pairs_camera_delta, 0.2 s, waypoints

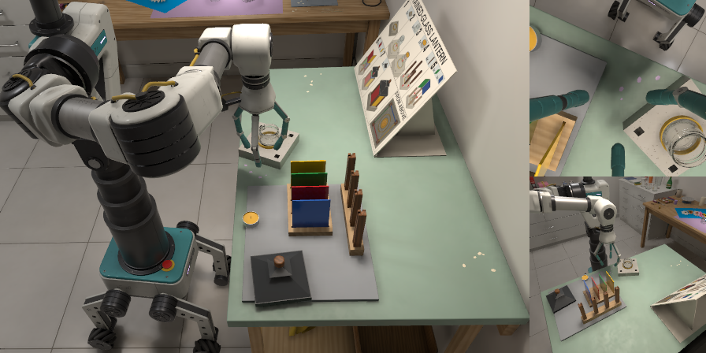R -10 -62 1106, 4 68 73, 12 -73 67, 68, tips 0 -41 199, 35 20 199, -35 20 199. Base. Camera 1705, -4 -69 -72

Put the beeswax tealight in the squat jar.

position x=-11 y=+49 z=-39 rotation rx=-0.4 ry=+0.0 rz=+0.0 grip=+1 thumb thumb_x=+0 thumb_y=+0 thumb_z=+0 index index_x=+0 index_y=+0 index_z=+0 middle middle_x=+0 middle_y=+0 middle_z=+0 | base forward=+0 left=+0 turn_left=+0.0
